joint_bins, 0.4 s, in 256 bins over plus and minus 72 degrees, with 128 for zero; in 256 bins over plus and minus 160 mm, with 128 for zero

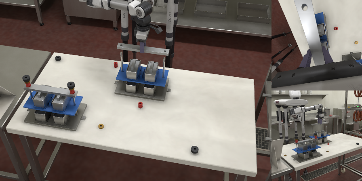R joints 44 110 -74 103 -66 100 -26, 688 91 1073, -1 -1 -100, 100 0 -1, 36. Torso joints 607. Base. Camera 2085 381 2140, -70 -17 -69, -22 98 -1

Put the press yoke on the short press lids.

128 127 127 129 127 126 128 57 128 128 128 128
